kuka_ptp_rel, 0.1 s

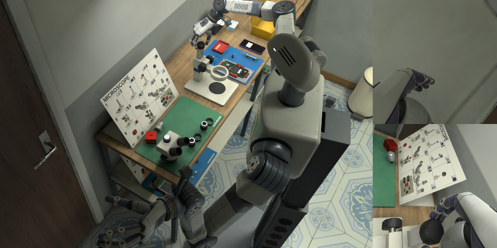R joints 79 87 -97 68 133 -58 -75, 460 -611 1067, 0 -1 -100, 77 63 -1, 46, tips 15 16 124, 23 77 126, 6 78 125, -10 40 66, -21 39 60. L joints 25 19 35 142 -15 -63 82, 415 523 1480, 95 27 17, 31 -88 -35, 96, tips 15 12 123, 21 -106 124, 4 -106 125, -13 -107 122, -28 -104 102. Torso joints 862. Base. Camera 187 784 2241, 14 -59 -79, -96 -27 4

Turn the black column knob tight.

R: PTP_REL {A1 1.49, A2 -5.08, A3 -3.15, A4 -8.00, A5 1.80, A6 -9.08, A7 -12.02}
L: PTP_REL {A1 0.02, A2 0.03, A3 0.07, A4 -0.05, A5 0.08, A6 0.01, A7 -0.02}
